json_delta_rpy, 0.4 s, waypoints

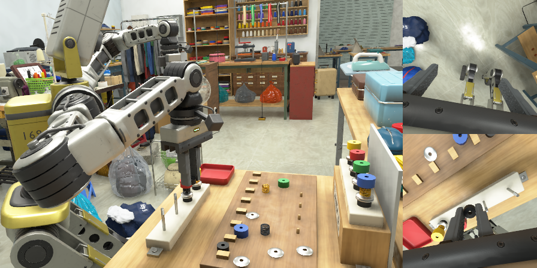R 243 -403 100, 1 0 -100, -86 -51 -1, 21. L 404 199 212, 0 0 -100, 0 -100 0, 110. Base. Camera 32 -1014 377, 35 89 -27, 92 -38 -6

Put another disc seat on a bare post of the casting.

{"right": {"position": {"x": -35.9, "y": 1.0, "z": -9.1}, "rotation": {"roll": -0.3, "pitch": 0.3, "yaw": 18.1}, "grip": 0.00}, "left": {"position": {"x": -0.1, "y": 0.1, "z": 0.0}}}
